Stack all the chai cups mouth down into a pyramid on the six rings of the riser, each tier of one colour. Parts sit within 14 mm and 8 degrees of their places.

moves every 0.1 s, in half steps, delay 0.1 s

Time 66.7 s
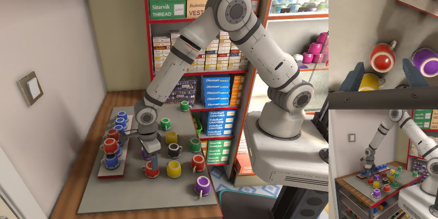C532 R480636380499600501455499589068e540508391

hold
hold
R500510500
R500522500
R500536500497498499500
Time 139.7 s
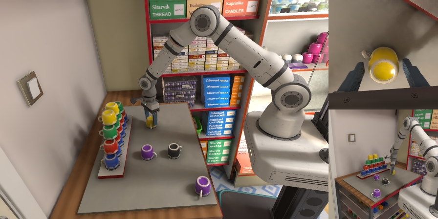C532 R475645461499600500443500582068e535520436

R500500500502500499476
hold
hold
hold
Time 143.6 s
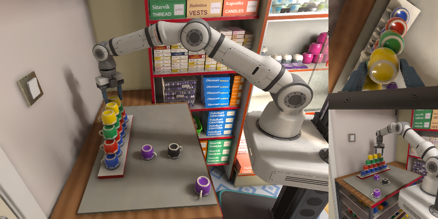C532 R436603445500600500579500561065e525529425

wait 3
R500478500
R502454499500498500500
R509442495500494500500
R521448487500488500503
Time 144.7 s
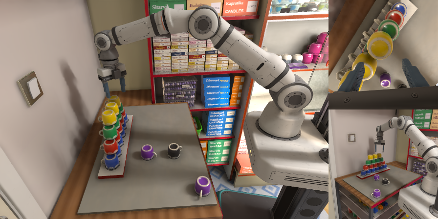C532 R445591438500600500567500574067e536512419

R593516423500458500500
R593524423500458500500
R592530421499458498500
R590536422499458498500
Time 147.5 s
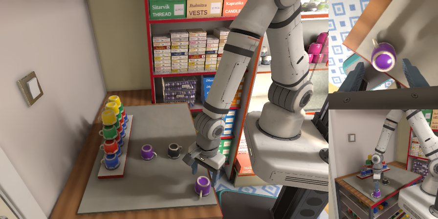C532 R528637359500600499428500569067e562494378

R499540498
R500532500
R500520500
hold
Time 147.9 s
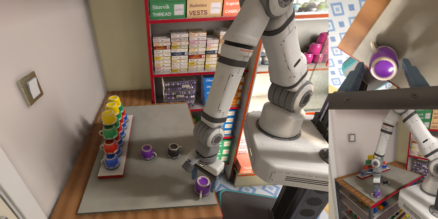C532 R528644359500600500428500570067e556499375

R500502500
hold
R500500500500500500476
hold
hold
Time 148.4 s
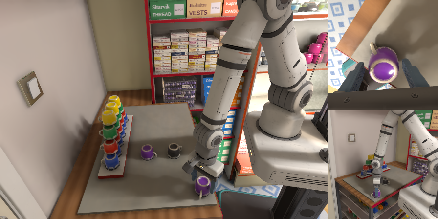C532 R528645359500600499428500570067e556499375

hold
hold
hold
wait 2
R500480500
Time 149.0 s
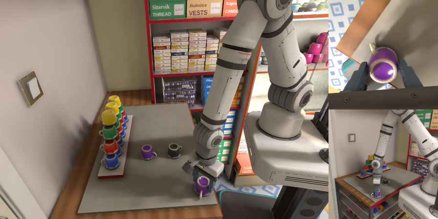C532 R528645359500600499428500570054e556499375

R497456503
R474434517500504500500
R451426535500508500500
R430422548500514500500
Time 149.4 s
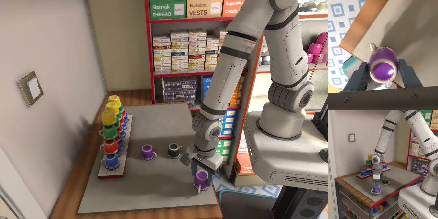C532 R523634362500600499430500571054e562493381

R423424555502518499500
R418426557502522499500
R416432557502524499500
R414434560500528500500
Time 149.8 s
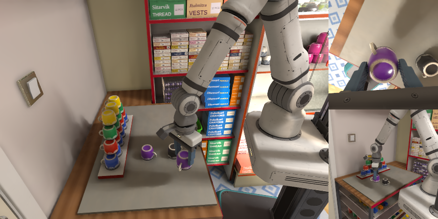C532 R509621372500600500439500579054e564490389

R415434562501532502500
R413436562501536502500
R413438560501538502500
R411440561500540500500
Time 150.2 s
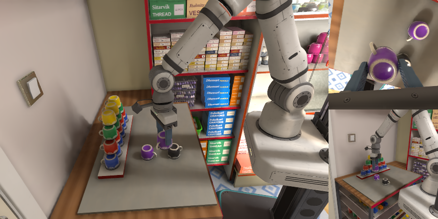C532 R492608384500600500458500591054e563490396

R411440563500542500500
R411444563502542499500
R409446564503542501500
R409448564501542502500
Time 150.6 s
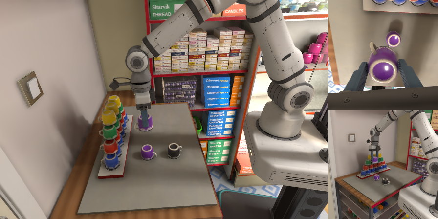C532 R475596397500600500486500599054e557493401

R407450564500542500500
R406456565500540500500
R403464564500538500500
R404474561501534502500
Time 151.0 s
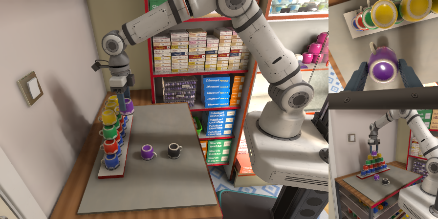C532 R456586409500600500515500599054e546501406

R409482555501530502500
R428492543501524502500
R447498530501520502500
R473498515
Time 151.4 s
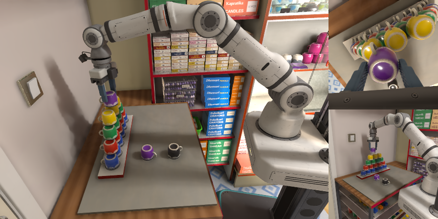C532 R440584420500600500534500594054e532515411

hold
R499498498500500500500
hold
hold
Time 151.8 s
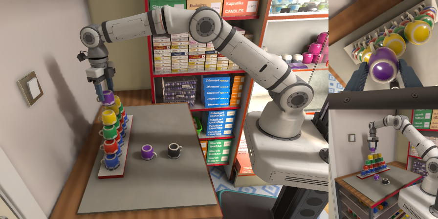C532 R437583421500600500537500593054e529519412

hold
R502510499
R500522500
R500528500
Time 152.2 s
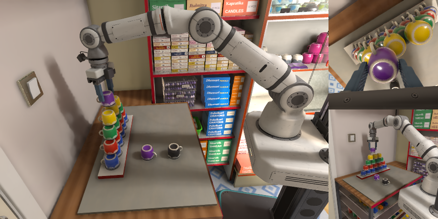C532 R437585421500600500537500593054e529519412

R500526500
R502520499
R500512500500500500510
R500506500
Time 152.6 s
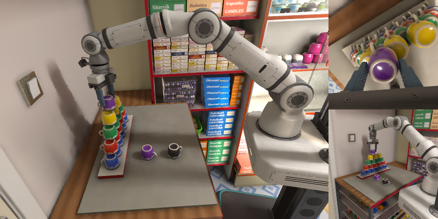C532 R437590421500600500537500593054e529520412

hold
hold
hold
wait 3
R502482499
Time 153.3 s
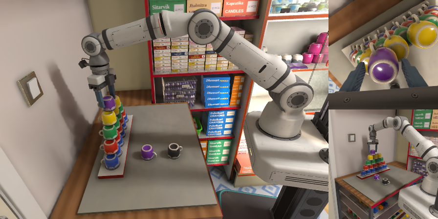C532 R437590421500600500537500593064e529520412

R504466499
R513454494501498502500
R526460489501496502503
R542476486500490500500
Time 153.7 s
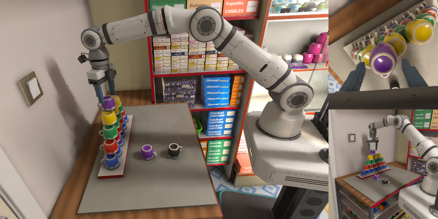C532 R438584420499600500536500593064e530518412

R549498484500484500500
R551524483500476500500
R551546481500470500500
R550566479499464498500
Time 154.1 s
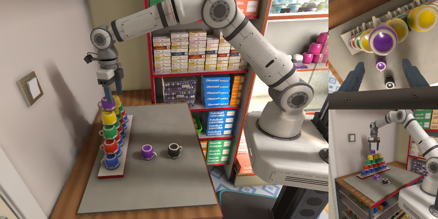C532 R448585417499600500524500597067e538509410

R549580477499460498500
R553588476500458500500
R556592477500458500500
R556592477500458500500
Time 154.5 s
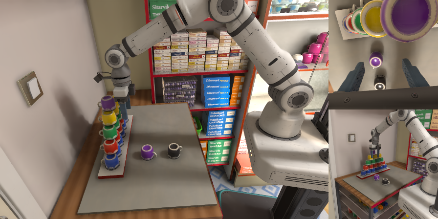C532 R460604412499600500493500600067e543504408

R552594479500458500500
R546590479500458500500
R541586478500460500500
R535580480500462500500
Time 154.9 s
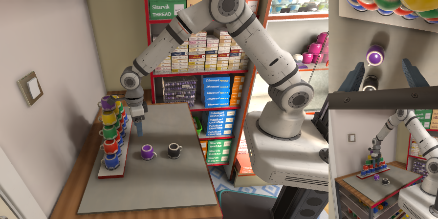C532 R469622407500600500465500594067e541506406

R530572482500464500500
R523558486500468500500
R517544488500476500500
R510526492500486500500
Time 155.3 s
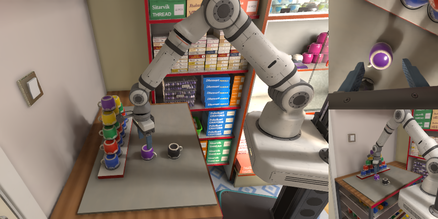C532 R474635404500600500445500584067e538509405

hold
hold
hold
R500510500
R498522501
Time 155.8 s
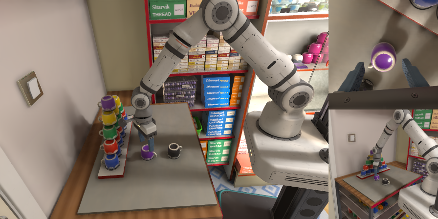C532 R474636404500600500443500582067e537510404

R500536500
R500538500
R501532502500498500500
R500520500
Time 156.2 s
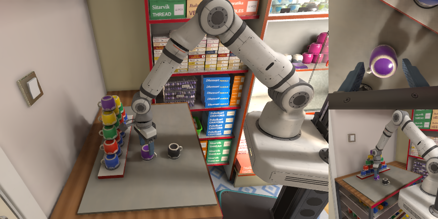C532 R474643404500600500443500582067e533514404

hold
R500502500
hold
R500500500500500500476
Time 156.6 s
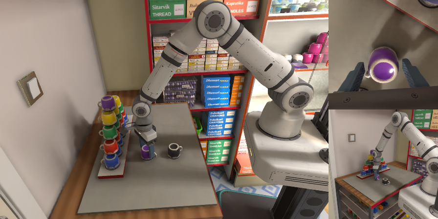C532 R474645404500600500442500582067e533515404

hold
hold
hold
hold
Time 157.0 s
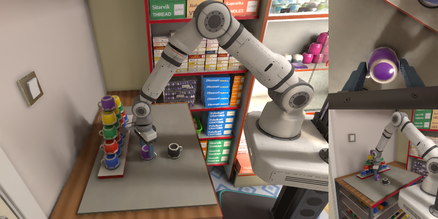C532 R474645404500600500442500582055e533515404

hold
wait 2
R500476500
R500452500500504500500
R500426500500522500500
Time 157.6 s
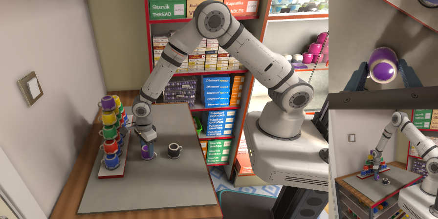C532 R474642404500600500442500582055e535512404

R503416501500542500500
R499402503500562500500
R497394505500574500500
R495388510500580500500
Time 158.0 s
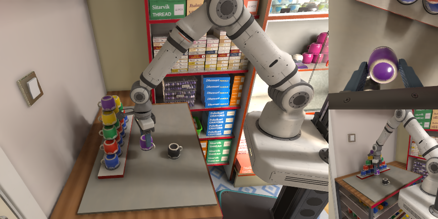C532 R474628404499600500465500594055e541505404

R494388515500580500500
R490388520499580498500
R485390526499580498500
R478396537500580500500
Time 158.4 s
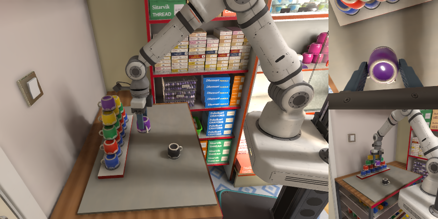C532 R473605407500600500519500598055e551497406

R474404542500580500500
R468412551500580500500
R462422557500580500500
R456434563500580500500
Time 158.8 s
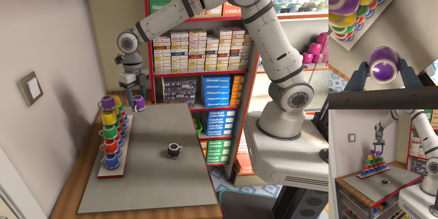C532 R468585415500600500568500573055e555495409

R450446567500580500500
R444462567500580500500
R437478563502580499500
R434498555502580499500
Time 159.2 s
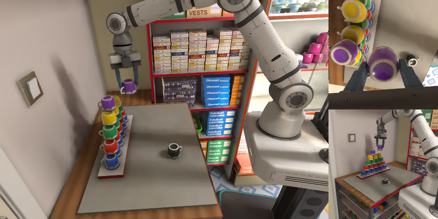C532 R459574428500600499596500527055e549500414

R431516546501578502500
R432534531501572502500
R436542517501562502500
R448544502500548500500
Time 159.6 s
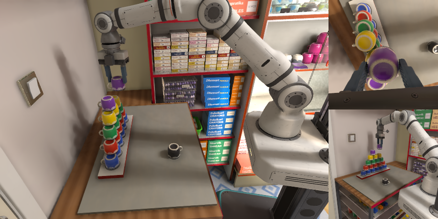C532 R445576437500600500596500474055e536513420

R460536494500536500500
R479520494501520502500
hold
hold
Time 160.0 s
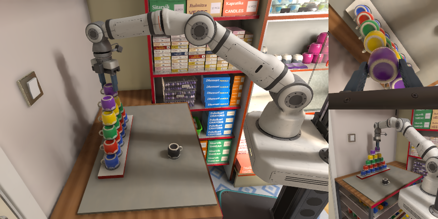C532 R436584437500600500586500449055e528523420

hold
hold
hold
R501510497
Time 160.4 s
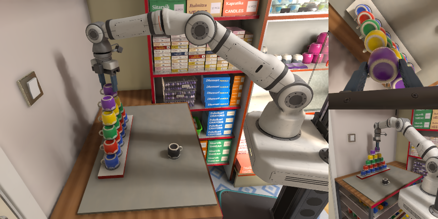C532 R436583437499600500586501449055e528523420

R501522497499500498500
R501530497
R502528499
R502520499
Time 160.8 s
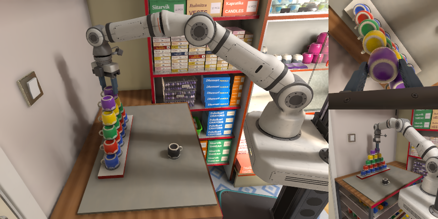C532 R436587437500600500586500449055e527524420

R502512499501500502510
R500504500500500500509
hold
hold
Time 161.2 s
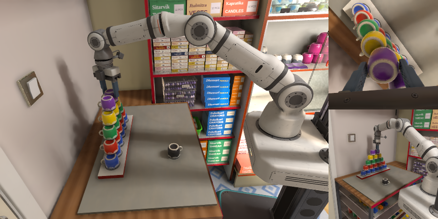C532 R437590437500600500586500449061e528523420

hold
hold
R500478500
R502458499
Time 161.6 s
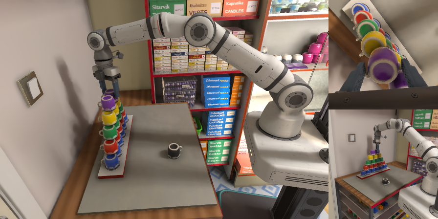C532 R437590437500600500586500449064e527524420

R508446497
R517452494500500500504
R537464484
R560476472
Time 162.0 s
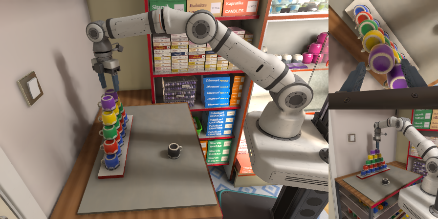C532 R439581436500600500586500449066e531518419

R582490460500498500500
R592506455
R598524453
R600536452
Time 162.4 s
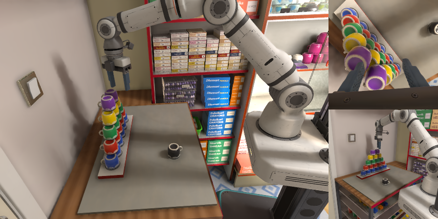C532 R452579429500600500586500450068e542505416

R598550453
R595560456
R589570458
R584576460500502500500
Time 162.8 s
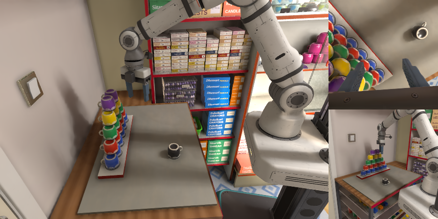C532 R474591419500600500586500450068e558493410

R577582464
R569586467
R562590471499502498500
R558590472
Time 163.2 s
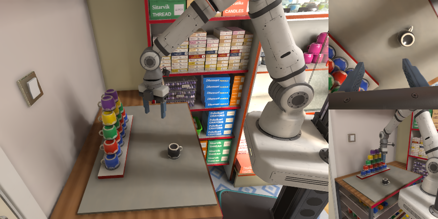C532 R489607412499600500586500449068e560491408

R551586475500502500500
R548582478500502500500
R541576482500502500500
R535570484
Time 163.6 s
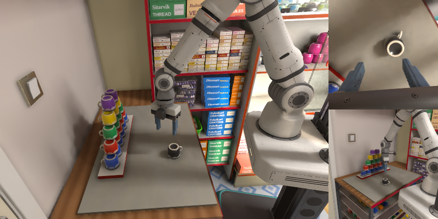C532 R499625407500600500585500448068e555494406

R527556487
R520544491500502500500
R511526494
hold
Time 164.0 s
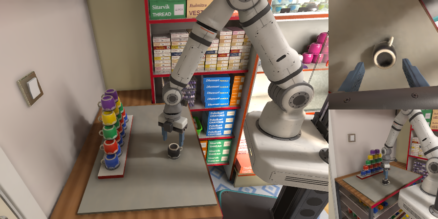C532 R503635405500600500585500447068e551497405

R502500499
hold
hold
R500510500
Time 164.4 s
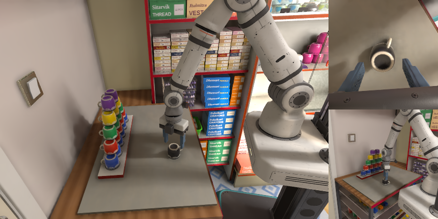C532 R504636405500600500584500447068e550498405

R500522500
R498536501
R498538501
R500532500
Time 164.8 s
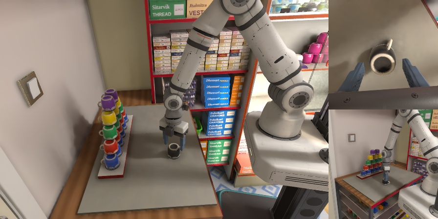C532 R504641405500600500585500447068e546501405

R500520500
hold
R500502500
hold
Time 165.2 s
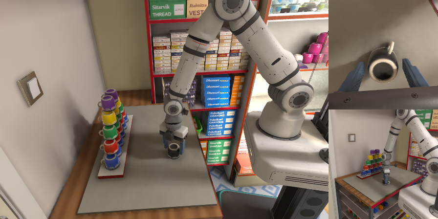C532 R504645405500600500585500447068e544503405

R500500500500500500476
hold
hold
hold
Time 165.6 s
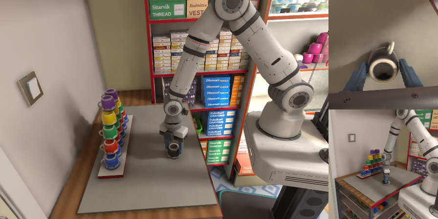C532 R503645405500600500585500447055e544503405

hold
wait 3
R502480499
R500460500500496500500
R489436506500480500500
